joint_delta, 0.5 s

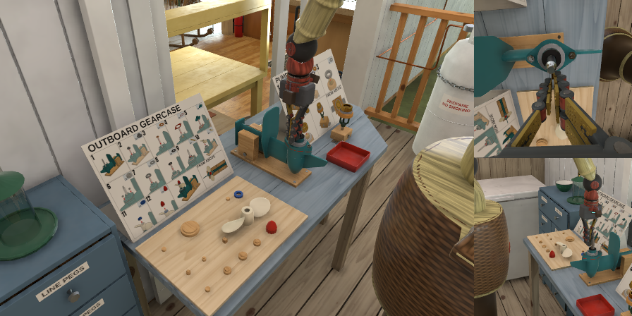R joints -1 26 37 91 0 26 -102, 569 11 189, -1 0 -100, -98 -21 1, 2. Torso joints 410. Base. Camera -74 651 764, 67 -45 -60, -56 -83 0

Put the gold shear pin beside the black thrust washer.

R504502499498491502506498 B500500500
